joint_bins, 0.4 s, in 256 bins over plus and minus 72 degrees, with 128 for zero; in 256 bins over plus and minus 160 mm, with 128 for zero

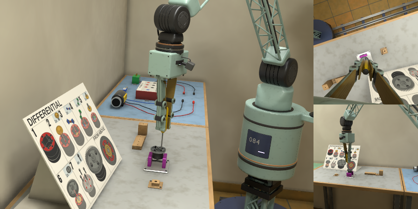R joints 1 37 90 0 53 -100, 858 -16 165, 0 0 -100, 99 16 0, 21. Torso joints 50. Base. Camera 1839 758 584, -74 -61 -28, -65 76 7

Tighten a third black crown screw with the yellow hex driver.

128 128 128 128 128 190 0 128 128 128 128
